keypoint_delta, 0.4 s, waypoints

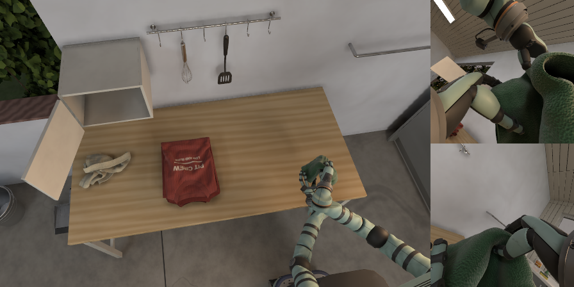R 502 1259 543, 19 69 70, 40 -71 59, 8, tips 10 28 104, 17 47 104, 4 49 105. L 447 1317 525, 8 -28 96, 75 65 13, 81, tips 12 10 103, 17 -88 105, 4 -89 106. Base. Camera 2335, 0 89 46, 100 0 0

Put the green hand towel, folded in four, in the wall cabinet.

R500499499504495505497507496t507537479i500479490m499489495 L500500500495496499505504501t500493502i500505501m500506499 B500501500
